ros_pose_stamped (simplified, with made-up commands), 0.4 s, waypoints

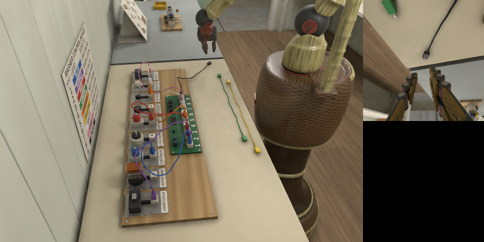R 441 -294 106, -8 -59 -80, 100 -4 -7, 27. Base. Camera 358 1230 807, 12 -78 -62, -99 -15 -1
pose: {position: {x: 0.4407, y: -0.2936, z: 0.1062}, orientation: {x: 0.677, y: 0.665, z: -0.249, w: 0.193}}
gripper: {position: 0.0271}
base: {forward: 0.0000, left: 0.0000, turn_left: 0.000}

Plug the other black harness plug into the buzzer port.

pose: {position: {x: 0.4445, y: -0.3098, z: 0.0280}, orientation: {x: 0.787, y: 0.540, z: -0.246, w: 0.169}}
base: {forward: 0.0000, left: -0.0002, turn_left: 0.000}
